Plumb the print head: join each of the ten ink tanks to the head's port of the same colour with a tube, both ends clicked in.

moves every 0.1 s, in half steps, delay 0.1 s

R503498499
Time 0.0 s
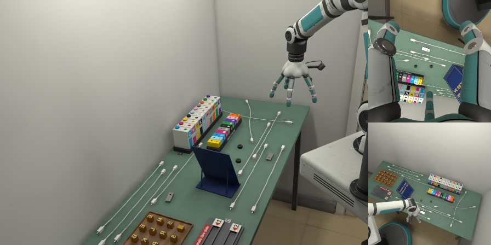C530 R598667571500600500409500458158t500410647i585472647m553573647r447573647l415472647e624555487

R503494499
R504480497e500482500
R502464496e500464500
R501452498e501456498
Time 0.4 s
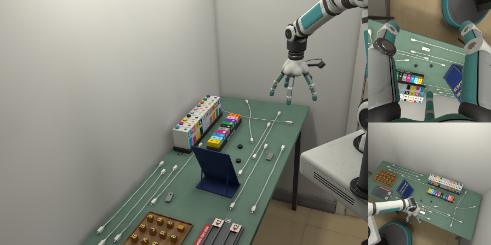C530 R598664572500600500409500458158t500410647i585472647m553573647r447573647l415472647e624553486

R503450499e502458496
R503454499e501460498
R503458499e500460500
R503458499e500460500
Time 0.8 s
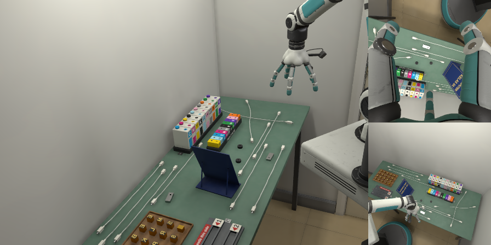C530 R598654572500600500409500458158t500410647i585472647m553573647r447573647l415472647e624544486

R504462497e500460500
R502472496e497462505
Re497478505
R503496499
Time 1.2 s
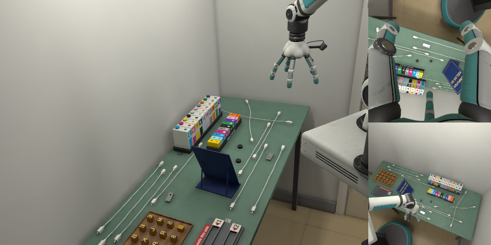C530 R598647571500600500409500458158t500410647i585472647m553573647r447573647l415472647e624535486

R503498499
hold
hold
hold
B503497503
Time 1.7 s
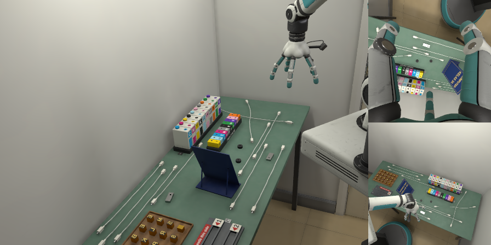C530 R598647571500600500409500458158t500410647i585472647m553573647r447573647l415472647e624534487

B507491508
B512484514
B518478520
B523472526
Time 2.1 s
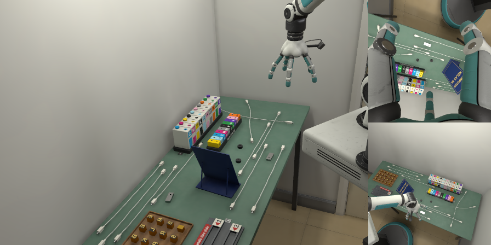C530 R597647575500600500411500455158t500410647i585472647m553573647r447573647l415472647e625534490

B527467531
B531462535
B535458538
B538455542
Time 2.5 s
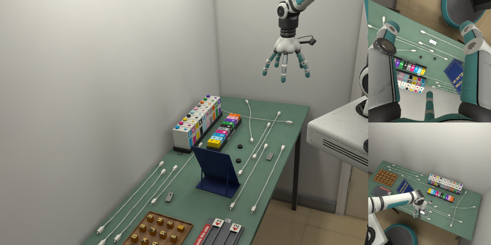C530 R593647589500600500416500446158t500410647i585472647m553573647r447573647l415472647e629534506

B540452545
B542450547
B544448549
B545448550
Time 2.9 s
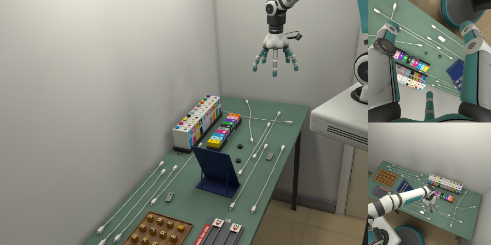C530 R586647605500600500423500437158t500410647i585472647m553573647r447573647l415472647e632534530

B545448549
B544449548
B542450547
B540452545
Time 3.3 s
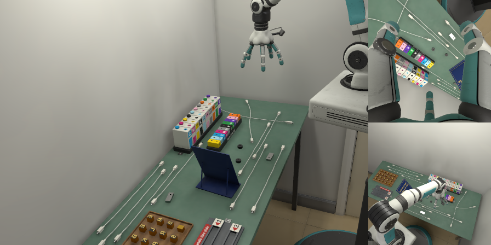C530 R573647626500600500435500424158t500410647i585472647m553573647r447573647l415472647e632534556

B537455542
B534459539
B531463535
B527468530
